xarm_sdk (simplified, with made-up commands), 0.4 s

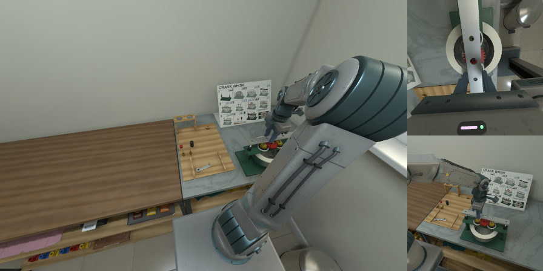R 371 -300 207, 0 0 -100, -100 2 0, 32. Base. Head -14 46. Camera 2 130 696, 68 -17 -72, -25 -97 0
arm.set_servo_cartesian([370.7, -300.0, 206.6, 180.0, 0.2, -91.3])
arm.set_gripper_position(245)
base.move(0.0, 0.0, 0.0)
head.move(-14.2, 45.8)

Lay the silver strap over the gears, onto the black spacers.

arm.set_servo_cartesian([370.3, -299.6, 196.4, 180.2, 0.1, -91.6])
arm.set_gripper_position(176)
base.move(0.0, -0.1, 0.0)
